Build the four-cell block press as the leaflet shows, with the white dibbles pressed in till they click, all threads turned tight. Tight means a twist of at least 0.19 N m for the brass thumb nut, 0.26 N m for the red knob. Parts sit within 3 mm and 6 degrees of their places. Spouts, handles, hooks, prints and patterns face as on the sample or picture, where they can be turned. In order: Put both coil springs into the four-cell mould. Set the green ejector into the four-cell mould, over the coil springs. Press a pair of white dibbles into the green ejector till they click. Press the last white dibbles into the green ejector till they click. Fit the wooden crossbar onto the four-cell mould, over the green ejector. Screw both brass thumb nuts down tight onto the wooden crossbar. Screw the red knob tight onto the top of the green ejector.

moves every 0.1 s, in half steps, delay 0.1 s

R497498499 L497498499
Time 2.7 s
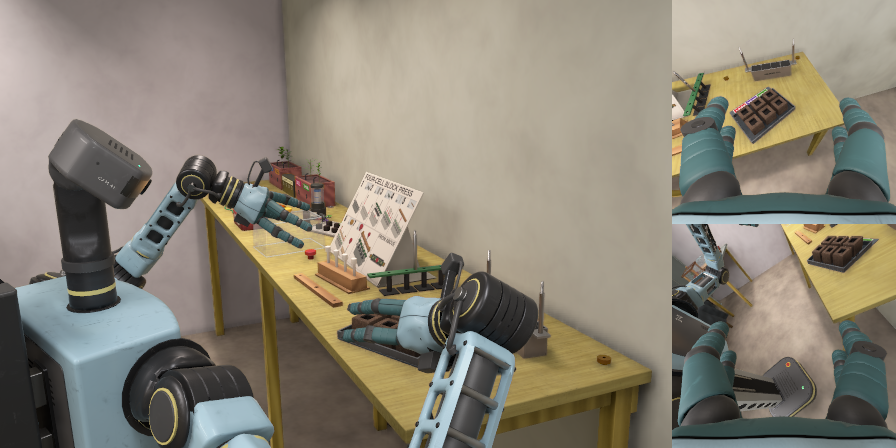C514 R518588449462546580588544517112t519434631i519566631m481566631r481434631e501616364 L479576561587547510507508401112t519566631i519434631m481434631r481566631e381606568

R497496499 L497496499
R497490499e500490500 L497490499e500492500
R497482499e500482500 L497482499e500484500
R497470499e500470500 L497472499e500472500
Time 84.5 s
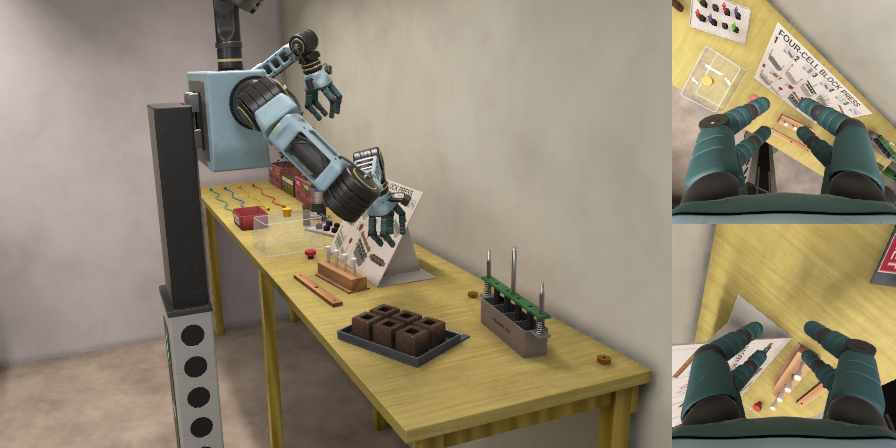C514 R533612665525594523446533423042t518471631i519529631m481528631r481471631e505565578 L492537753527595516583485447029t518523631i519477631m481477631r481523631e418519782

hold
hold
hold
hold
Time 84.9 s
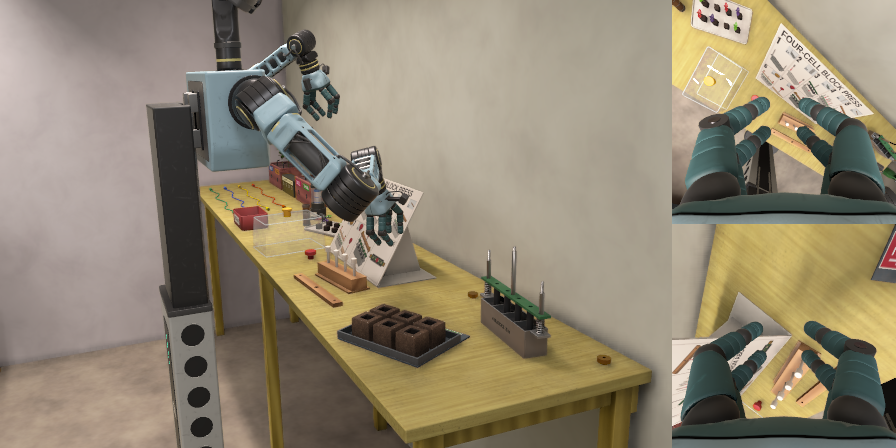C514 R530612666526594523447533422042t518471631i519529631m481528631r481471631e505565578 L489536754528595516583484447029t518523631i519477631m481477631r481523631e417519782

R483506506504518512500 L504518485496494502500t500504500i500496500m500496500r500504500
R456510520506536526500 L499538476492488502500t500506500i500493500m500494500r500506500
R420518536508562543500 L496568462487478500500i500494500
R402526545506578553500 L495590451482470500500
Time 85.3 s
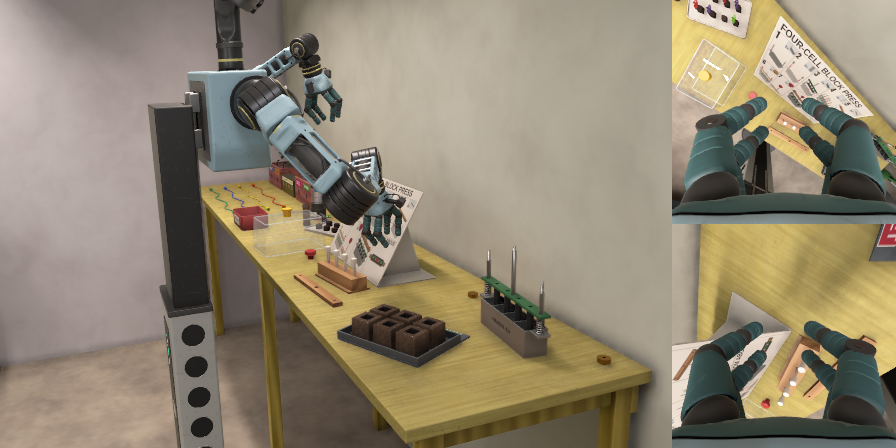C514 R527613668520596522434530431042t518471631i519529631m481528631r481471631e504567580 L490540752527595515586484451037t518527631i519473631m481473631r481527631e417520782

R401536548504582552500 L497606441479466502500
R415540541501572547500 L501614435477464503500
R440532528499552534500 L502616432476462505500
R462522514499532521500 L502616432476462505500
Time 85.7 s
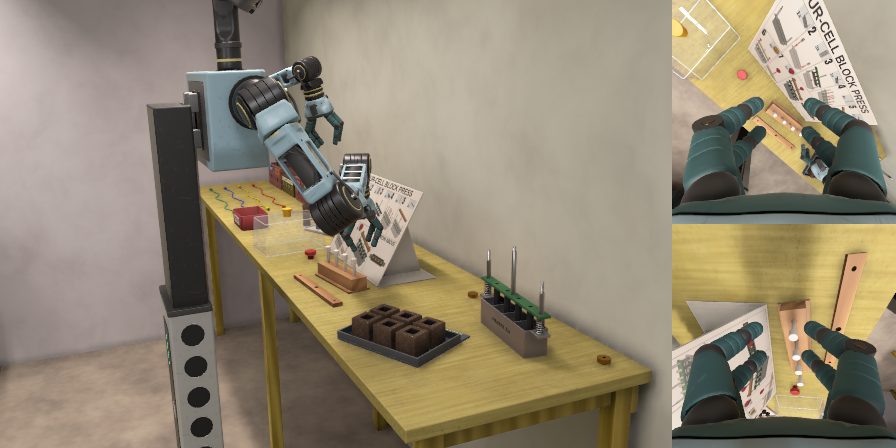C514 R510619676500598519405506469042t518471631i519529631m481528631r481471631e497576590 L490559742523597508594480472041t518529631i519471631m481471631r481529631e418524782

R480512505498514510500 L500616433477460507500
L500616433479462506500
L500616433479462508500
L500616433479462508500
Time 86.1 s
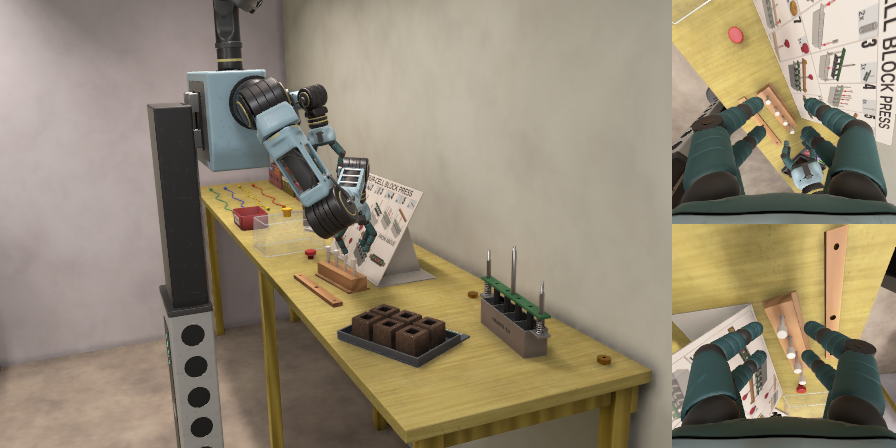C514 R507622677496598518402500478042t518471631i519529631m481528631r481471631e494578593 L491580731518598500598482498041t518529631i519471631m481471631r481529631e422532780

L500616433479460508500e530556480
L500616433480460510500
L501616435480460510500
L501614435483462511500
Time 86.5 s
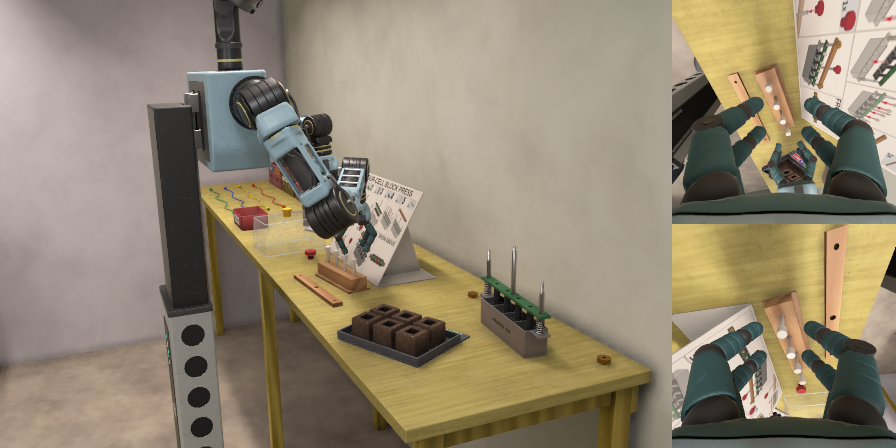C514 R507621677496598518402500478042t518471631i519529631m481528631r481471631e494578593 L491603718512599491596491526041t518529631i519471631m481471631r481529631e429545776

L500602442485466510500
L500586451487472509500
L501562466489480505500
L498538479495486503500
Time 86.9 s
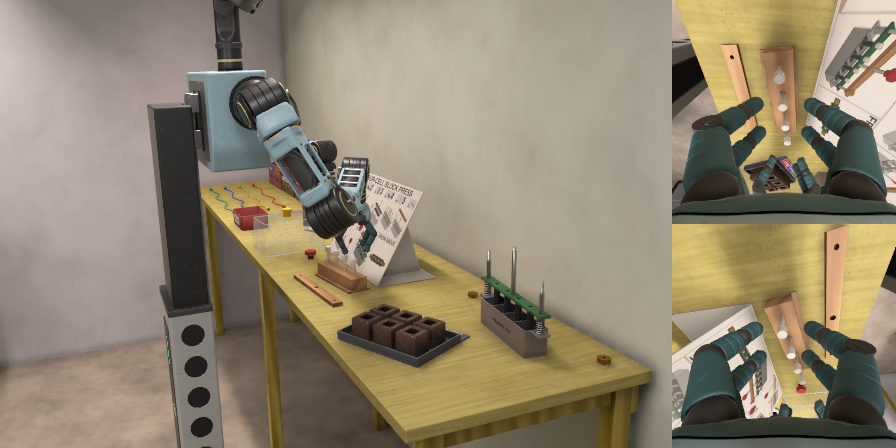C514 R507621677496598518402500478042t518471631i519529631m481528631r481471631e494578593 L491618710509598485591499542041t518529631i519471631m481471631r481529631e432553771

L499518489
hold
L499500498500500500500
hold
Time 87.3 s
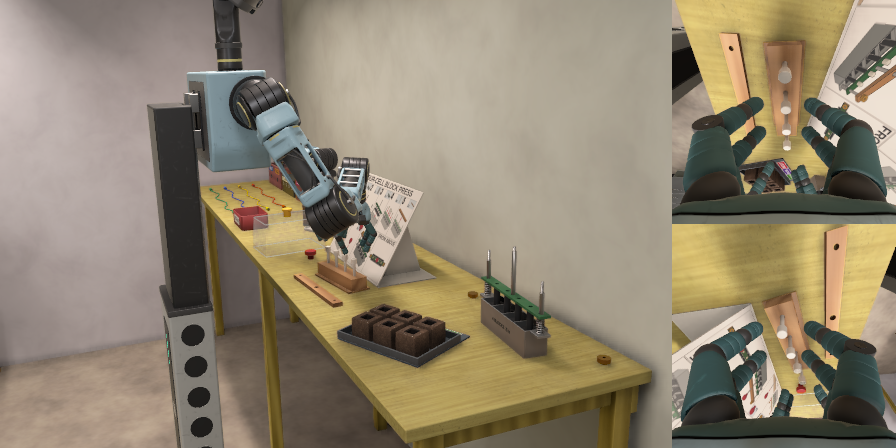C514 R507621677496598518402500478042t518471631i519529631m481528631r481471631e494578593 L491621708508598483589500546041t518529631i519471631m481471631r481529631e432556769

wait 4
L498500501
hold
hold
hold
R501516497 L500516500
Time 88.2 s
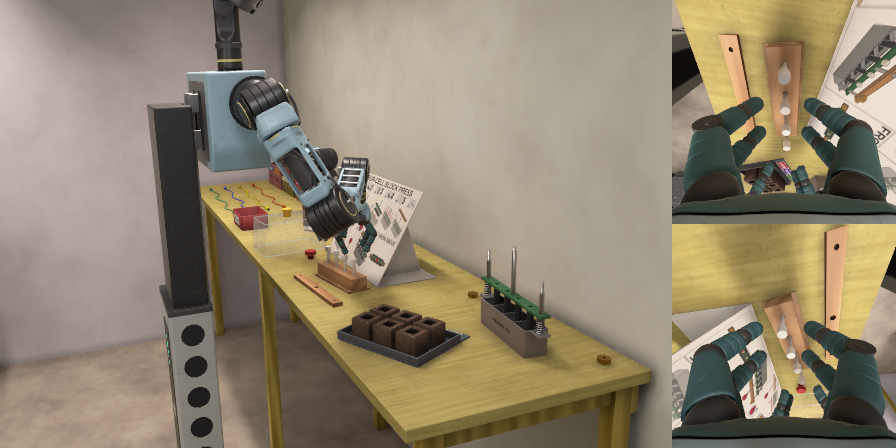C514 R507621677496598518402500478042t518471631i519529631m481528631r481471631e494578593 L491621708508598483589500546041t518529631i519471631m481471631r481529631e432556770

R503534496502502499500 L501534502
R503548496 L501550502499500498500
R503552496 L499552503
R501542497 L498544501
